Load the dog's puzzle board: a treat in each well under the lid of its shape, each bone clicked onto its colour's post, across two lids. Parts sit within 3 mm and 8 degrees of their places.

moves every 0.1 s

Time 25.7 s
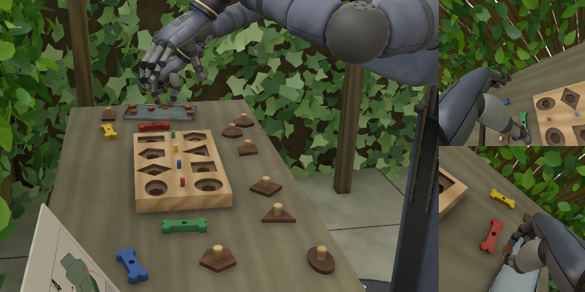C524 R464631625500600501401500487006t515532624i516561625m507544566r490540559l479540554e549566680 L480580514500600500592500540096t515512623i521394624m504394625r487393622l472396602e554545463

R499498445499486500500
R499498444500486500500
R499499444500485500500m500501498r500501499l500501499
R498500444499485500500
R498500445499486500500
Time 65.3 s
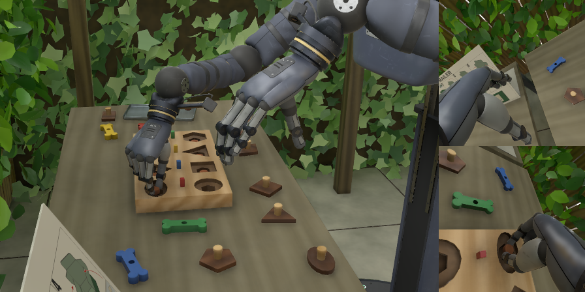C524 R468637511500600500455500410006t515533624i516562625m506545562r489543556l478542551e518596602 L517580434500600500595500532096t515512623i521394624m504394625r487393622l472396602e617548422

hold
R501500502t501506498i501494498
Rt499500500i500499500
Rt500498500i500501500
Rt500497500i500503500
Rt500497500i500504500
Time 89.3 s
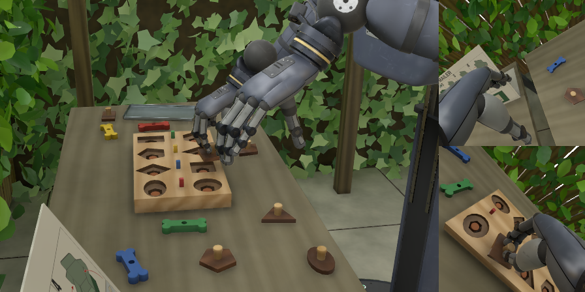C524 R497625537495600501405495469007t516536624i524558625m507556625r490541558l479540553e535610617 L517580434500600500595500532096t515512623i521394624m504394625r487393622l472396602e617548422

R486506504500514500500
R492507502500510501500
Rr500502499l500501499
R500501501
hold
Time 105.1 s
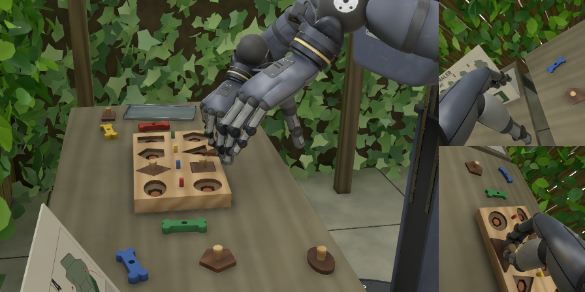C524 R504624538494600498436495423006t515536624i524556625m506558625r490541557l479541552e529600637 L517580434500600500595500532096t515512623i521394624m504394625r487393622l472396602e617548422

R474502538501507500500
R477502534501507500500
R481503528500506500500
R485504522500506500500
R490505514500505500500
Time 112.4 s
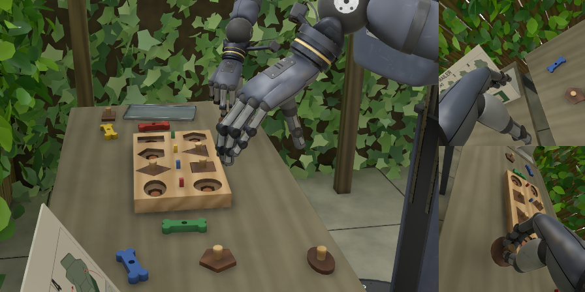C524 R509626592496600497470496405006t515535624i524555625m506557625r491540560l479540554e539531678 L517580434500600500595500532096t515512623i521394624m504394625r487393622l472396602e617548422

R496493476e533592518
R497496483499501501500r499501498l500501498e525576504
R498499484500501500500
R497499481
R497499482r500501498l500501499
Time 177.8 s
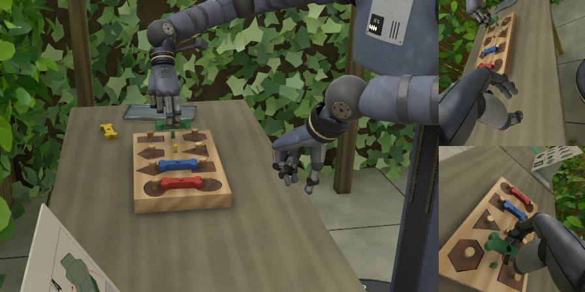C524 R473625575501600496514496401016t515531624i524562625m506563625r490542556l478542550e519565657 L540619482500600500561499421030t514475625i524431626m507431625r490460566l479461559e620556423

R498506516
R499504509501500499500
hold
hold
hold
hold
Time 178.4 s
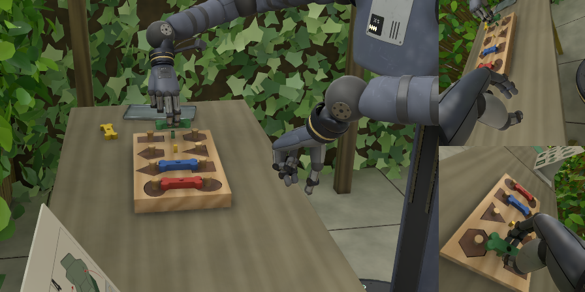C524 R473626580502600496514496401016t515531624i524562625m506563625r490542556l478542550e520565659 L540619482500600500561499421030t514475625i524431626m507431625r490460566l479461559e620556423

hold
hold
R500500499
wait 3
R499501500
R499503501500501500500
R499504501500502500500
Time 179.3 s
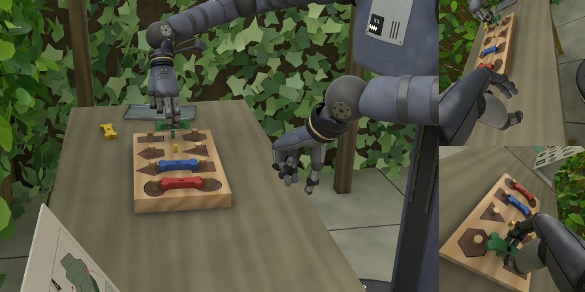C524 R472627580502600496513496401016t515531624i524562625m506563625r490542556l478542550e520565659 L540619482500600500561499421030t514475625i524431626m507431625r490460566l479461559e620556423

R500504501
R500504500
R500506500
R500509500
R500511500
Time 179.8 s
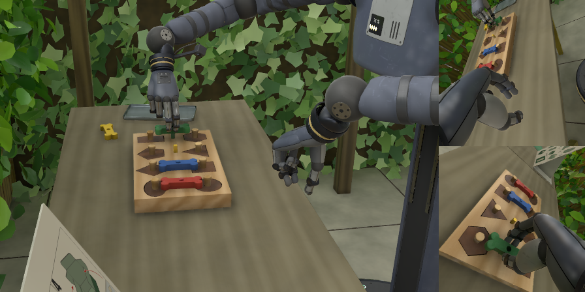C524 R472630580502600496512496401016t515531624i524562625m506563625r490542556l478542550e520567658 L540619482500600500561499421030t514475625i524431626m507431625r490460566l479461559e620556423

R500511500
R500509500
R500505500
hold
hold
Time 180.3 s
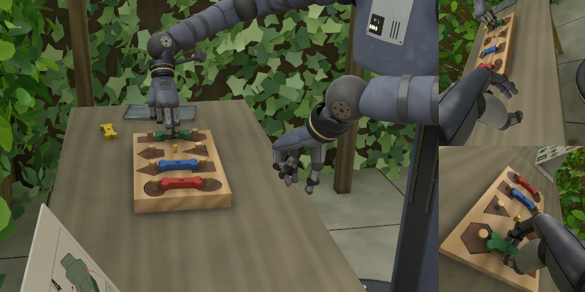C524 R472634580502600496512496401016t516531624i524562625m506563625r490542556l478542550e520568658 L540619482500600500561500421030t514475625i524431626m507431625r490460566l479461559e620556423

R500505500t503525491i498486496m499488495r500501500l500500501
R500510500t505533485i497482494m499484493
R500514500t505534484i497482493
R500519500
R500521500t503534484l501500500
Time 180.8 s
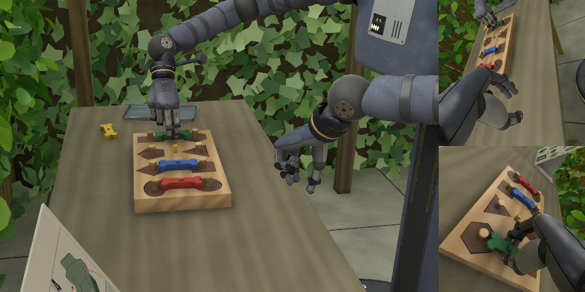C524 R472635580501600496512495401015t516531624i524561625m506561624r490543556l478542551e520569657 L540619482500600500561500421030t514475625i524431626m507431625r490460566l479461559e620556423

R500520501
R500515501
R500509501
R500503501
R500498501
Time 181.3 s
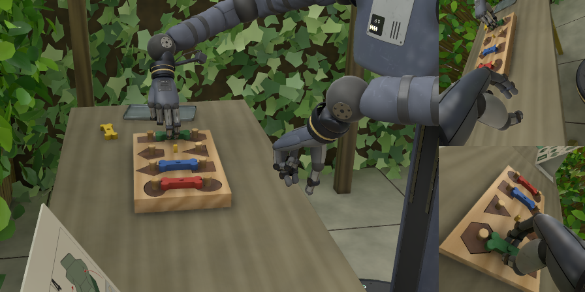C524 R472634580502600496512496401015t516531624i524561625m506561624r490543556l478542551e521569657 L540619482500600500561500421030t514475625i524431626m507431625r490460566l479461559e620557423

R500498500
hold
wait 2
Rt503527490i497487496m499489495
Rt501509498i499495499m500496499
Rt500499500i500501500m500501500
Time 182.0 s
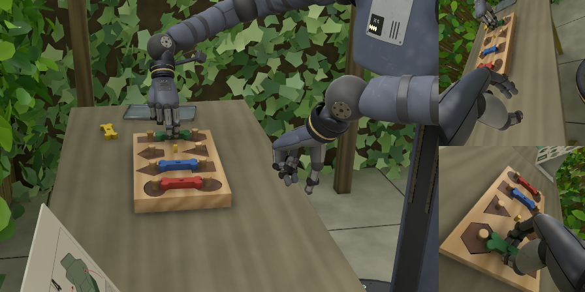C524 R472634580502600496512496401017t516530624i524561625m506562625r490543556l478542551e521569657 L540619482500600500561499421030t514475625i524431626m507431625r490460566l479461559e620556423

Rt500498500i501502500m500502500
Rt500497499i500503499m500503499
Ri500503500m500503500
Rt500498500
Ri500502500r500498502l500499501
R500499500r500499504l500498505
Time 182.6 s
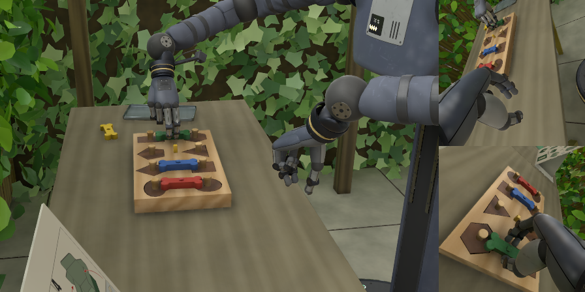C524 R472634580502600496512496401025t515526624i524566625m506566625r490542557l478542551e521568657 L540619482500600500561499421030t514475625i524431626m507431625r490460566l479461559e620556423

R500491500i500501500m500501500l500499503
R499483501500501500500t500496500i500505500m500505500r500499507l501498506
R493482505500506500500r500499505
R486484508500511500500r500499504e501489506
R478489512500516500500r500500502l500500502e501489506
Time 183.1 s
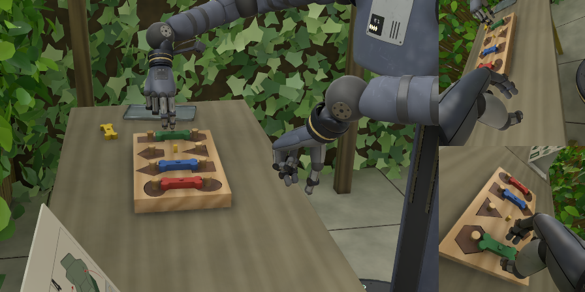C524 R469627582502600496504496400033t515522624i524571625m506571625r490541565l479539558e521565660 L540619482500600500561500421030t514475625i524431626m507431625r490460566l479461559e620556423

R472493516500518500500m500501501 L500500500
R470496517500519500500
R469497517500519500500
R470499517500520500500
R470500517500520501500
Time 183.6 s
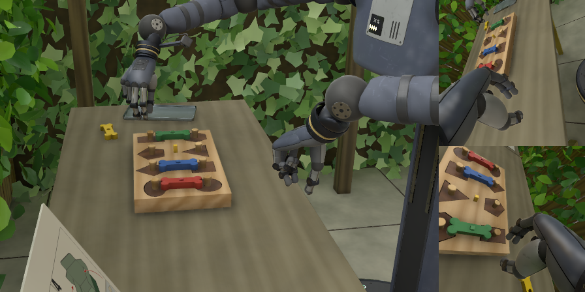C524 R453624591501600496468496405034t515522624i524571625m506572626r490541566l479539560e521563661 L540619482500600500561499421030t514475625i524431626m507431625r490460566l479461559e620556423

R469501517501519501500
R470502517501519500500
R471504516500519500500
R471504516500519501500
R474505514500519501500
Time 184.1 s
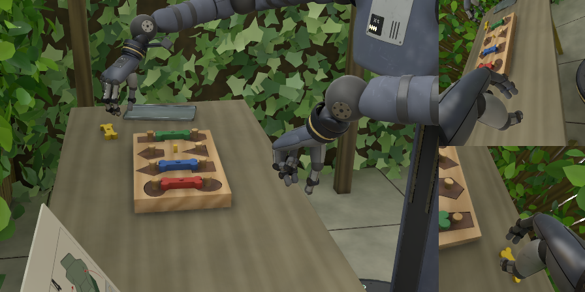C524 R437626600499600496437496423034t515522624i524571625m506572626r490541566l479539560e519563658 L540619482500600500561499421030t514475625i524431626m507431625r490460566l479461559e620556423

R478507512500519501500
R482509510501520501500
R484509509501520500500
R489509506500519500500e496498496
R493509504500518501500
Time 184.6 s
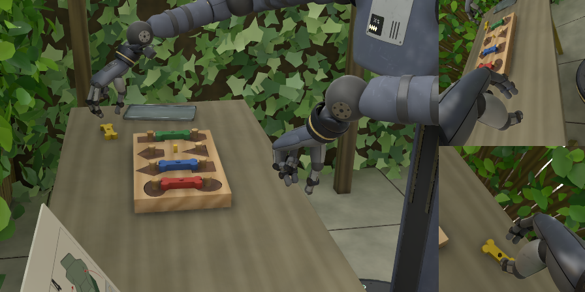C524 R427630606498600497413496451034t515522624i524571625m506572626r490541566l479539560e517564656 L540619482500600500561499421030t514475625i524431626m507431625r490460566l479461559e620556423

R497508502500515501500
R499506500500510500500
R500503500500505500500
hold
hold
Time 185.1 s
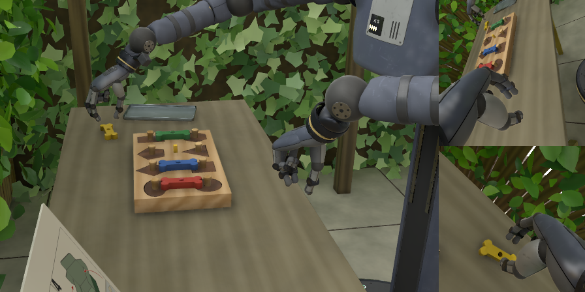C524 R426633606496600497406496465034t515522624i524571625m506572626r490541566l479539560e517564655 L540619482500600500561499421030t514475625i524431626m507431625r490460566l479461559e620556423

hold
R500509500
R500518500t500503501i500497501m500497500
R500520500t500503500i499499500m500497499
R500516500t500502500i500498500m500496500
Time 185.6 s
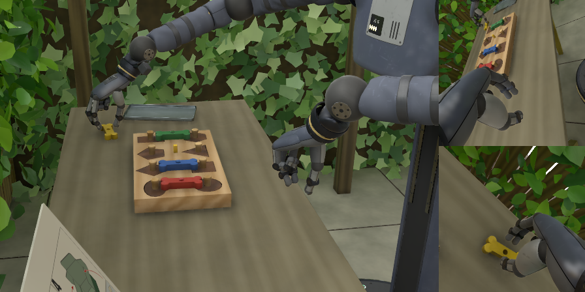C524 R426640606497600497406496465030t515524624i524569625m506569625r490541566l479539560e517566653 L540619482500600500561499421030t514475625i524431626m507431625r490460566l479461559e620556423

R501512500t500505500i500494500m500495500
R500508500i500496500
Ri500495500m500495500
Rt500504500i500495500m500495500
Rt500504500i500495500m500495500
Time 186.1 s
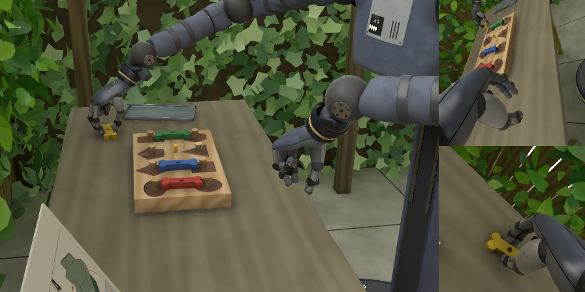C524 R426643606496600497406496465019t516529625i524563626m506563626r490541566l479539560e516568652 L540619482500600500561499421030t514475625i524431626m507431625r490460566l479461559e620556423

Rt499500500i500495500m500499500
Rt500506498i499498499m500497498
Rt501513496i499496498m500495497r500500497l501500497
R500499500t502520494i498494497m499492496
R501492500500499500500t502518495i499493498r500500497
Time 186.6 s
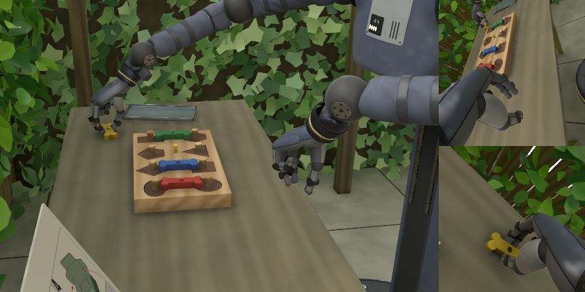C524 R426642606497600498406496465017t515530624i523562625m506562625r490541563l479539557e516568652 L540619482500600500561499421030t514475625i524431626m507431625r490460566l479461559e620556423

R501484499500497500500i499492498r500500497l501500497
R504476496500492500500m500492497
R509472492500486500500t501516495i499491497r500500497
R516472485500483500500r500500497l500500498
R522475479500481500500
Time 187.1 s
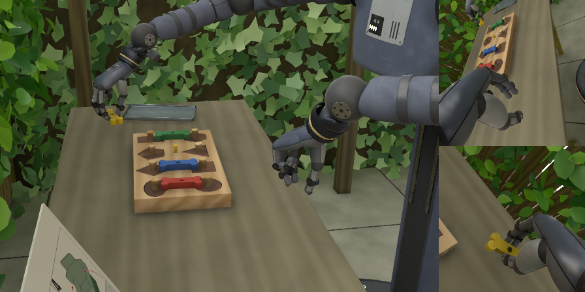C524 R430631602497600497414496448016t515530624i524562625m506562625r490540560l479539554e518563657 L540619482500600500561499421030t514475625i524431626m507431625r490460566l479461559e620556423

R527481474500481499500e504490508
R530487472500481499500r499501498l500501498e503492506
R532491470500481499500
R532495470500481499500
R532497469499481500500r500501499l500501499
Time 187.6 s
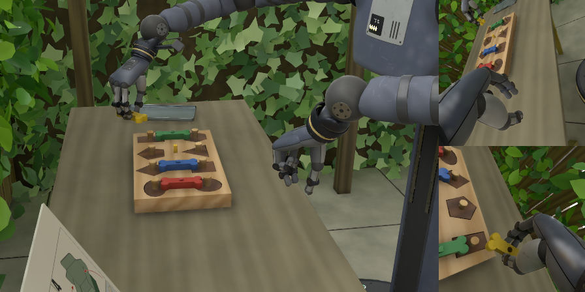C524 R448623585498600497441496419016t515530624i524562625m506562625r490541557l479540552e519561659 L540619482500600500561499421030t514475625i524431626m507431625r490460566l479461559e620556423

R532499469499481500500
R531500470500481500500
R531500470500481499500r500502499l500501500
R531500470500481499500
R529501472500481499500e494504490
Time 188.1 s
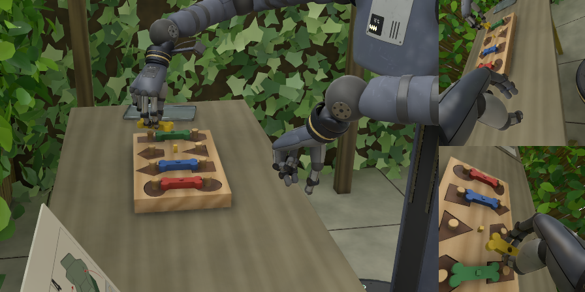C524 R465623569500600496473496404016t515530624i524562625m506562625r490543556l478542551e517563656 L540619482500600500561499421030t514475625i524431626m507431625r490460566l479461559e620556423

R526502475499481500500e493503489
R522502479499481500500
R517503483500481500500
R513504487500482500500
R510504491500486500500
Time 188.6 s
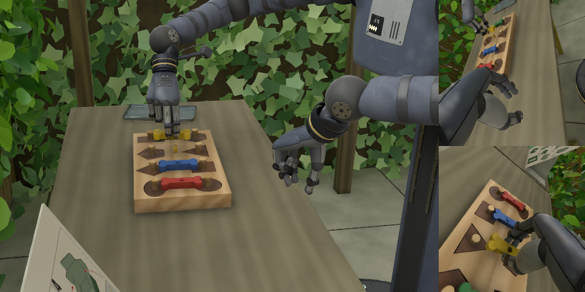C524 R475625559501600496508496400016t515530624i524562625m506562625r490543556l478542551e514566649 L540619482500600500561499421030t514475625i524431626m507431625r490460566l479461559e620556423

R506504495500491499500
R503503498500495499500
hold
hold
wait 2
R500503501
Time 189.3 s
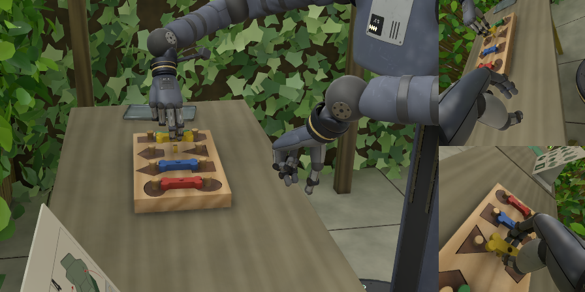C524 R476626558502600496514496401016t515530624i524562625m506562625r490543556l478542551e513568647 L540619482500600500561499421030t514475625i524431626m507431625r490460566l479461559e620556423

R500505501
R500507501
R501508500
R501510500
R500511500
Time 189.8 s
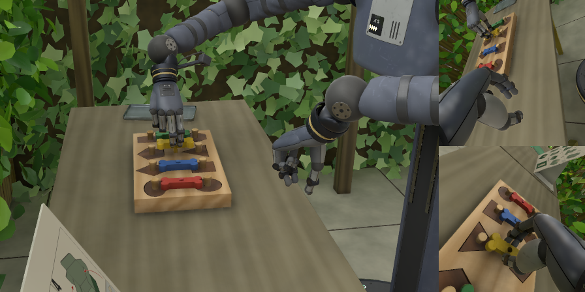C524 R476631558502600496514496401016t515530624i524562625m506562625r490543556l478542551e513569646 L540619482500600500561499421030t514475625i524431626m507431625r490460566l479461559e620556423

R500511500
R500509500
R500505500
hold
hold
R500505500t503526490i498487495m499488495r500499501
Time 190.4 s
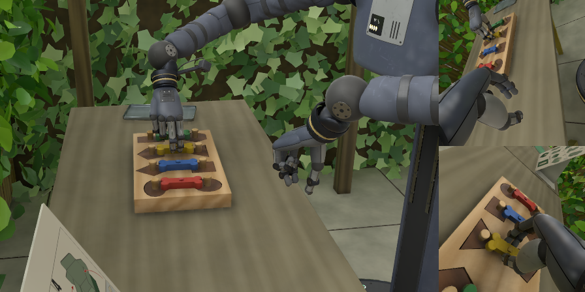C524 R476634558502600496514496401016t515530624i524562625m506562625r490543556l478542551e513571646 L540619482500600500561500421030t514475625i524431626m507431625r490460566l479461559e620556423

R500509500t505534485i497483493m499483492
R500514500t505535484i497483493
R500519501501500500500r500501499
R500520501t504534484
R500520501
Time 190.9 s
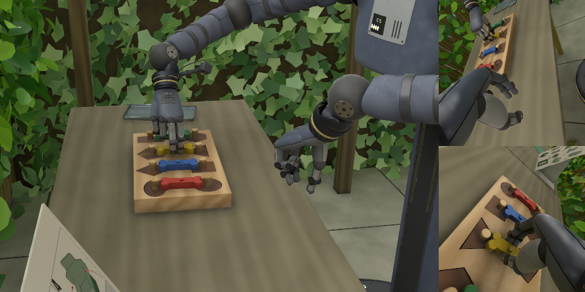C524 R476635558501600496514495401015t516531624i524560625m506560624r490543556l478542551e514572645 L541619482500600499561500421030t514475625i524431626m507431625r490460566l479461559e620556423

R500515501
R500509502
R499503501
R500498501e499495502
R500497501
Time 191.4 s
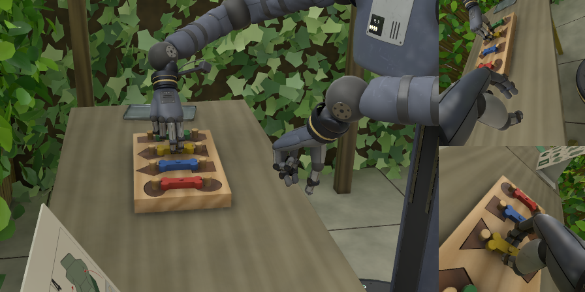C524 R476635558502600497514497401015t516531624i524561625m506561624r490543556l478542551e513571646 L540619482500600500561499421030t514475625i524431626m507431625r490460566l479461559e620557423

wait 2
Rt502527490i498487495m499487494
Rt501509498i499496499m500495499
Rt500499500i500501500m500501500
Rt500498500i500502500m500502500
Rt500497499i500503499m500503499
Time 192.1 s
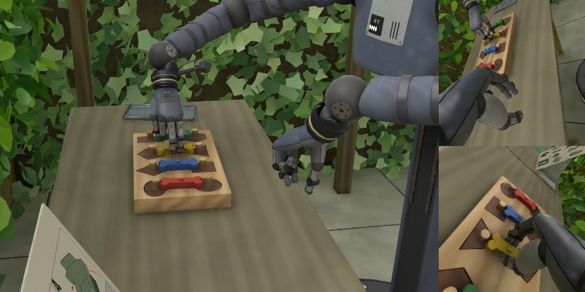C524 R476634558502600497514496401020t516529624i524563625m506563625r490543556l478542551e513571646 L540619482500600500561499421030t514475625i524431626m507431625r490460566l479461559e620556423

Rt500497500i500503500m500503500
Rm500502500
Rm500502500r500499502l500499501
R500499500i500501500r500498503l501498503 L500498500
R500492500m500502500r500498507l501497504 L500490500
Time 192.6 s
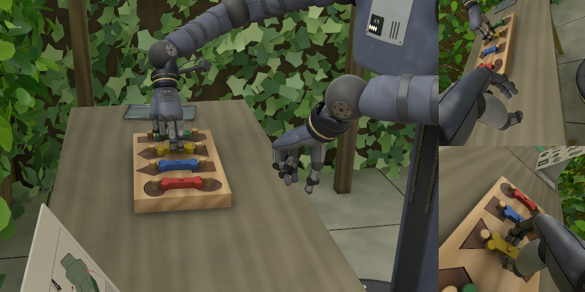C524 R476633558502600497514496401026t515525624i524566625m506566625r490542558l478540553e513570646 L540618482500600500561499421030t514475625i524431626m507431625r490460566l479461559e620556423

R500483500t500499500i500503500m500503500r500500505l501499505 L500481500
R500472500501500501500r500499503 L501473500
R500464500r500500502l500499503 L501471501
R501460500501500500500r500500502l500500502 L500476500
R501460500501500500500r500500502l500500502 L500484500
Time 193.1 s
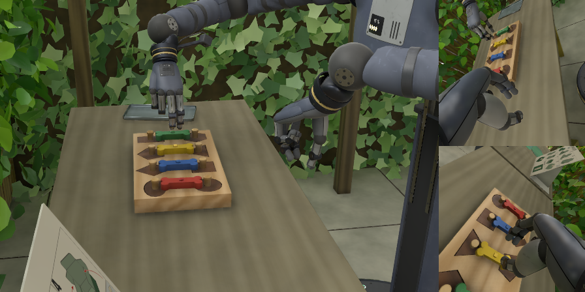C524 R476616558501600498514498401029t515525624i524569625m506569625r490541564l479539558e512565648 L540605482500600499561500421030t514475625i524431626m507431625r490460566l479461559e621553422

R500465500501500501500e496482502 L500492500
R500473500502500501500r500499501e497486501
R500481499r500499501e497492498
R500488499
R500494500
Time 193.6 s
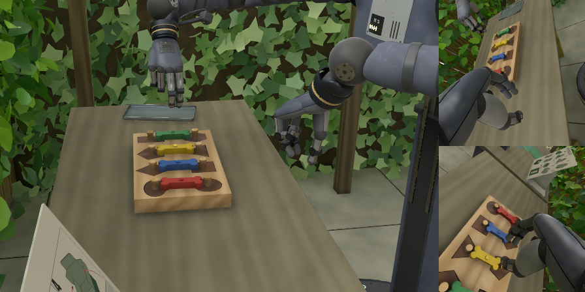C524 R476604558500600500514500401030t515525624i524569625m506569625r490540565l479539559e511559648 L540604482500600500561499421030t514475625i524431626m507431625r490460566l479461559e621552422

hold
hold
hold
hold
hold
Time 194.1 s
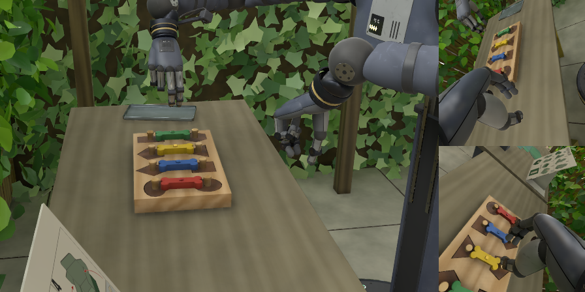C524 R476604558500600500514500401030t515525624i524569625m506569625r490540565l479539559e511558648 L540604482500600500561499421030t514475625i524431626m507431625r490460566l479461559e621552422

hold
hold
hold
hold
hold
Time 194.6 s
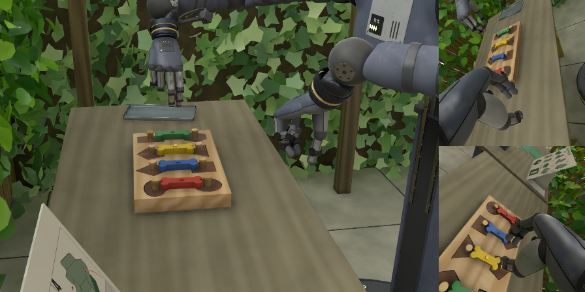C524 R476604558500600500514500401030t515525624i524569625m506569625r490540565l479539559e511558648 L540604482500600500561499421030t514475625i524431626m507431625r490460566l479461559e621552422

done
